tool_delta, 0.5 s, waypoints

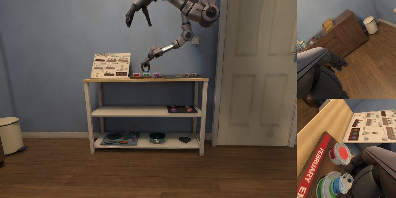R -24 36 1615, 10 95 31, -95 0 31, 31, tips 15 23 125, 22 69 126, 5 69 125, -11 41 61, -27 39 55. L -46 -228 923, 0 100 0, 100 0 -2, 96, tips 15 12 123, 26 -105 124, 5 -106 125, -16 -106 122, -40 -102 103. Base. Camera 913, 0 20 98, 100 2 0

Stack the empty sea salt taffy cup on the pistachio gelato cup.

R500500502500500500498t499500500i500499500m500498499r500500500l500500500 L500500500 B500500500
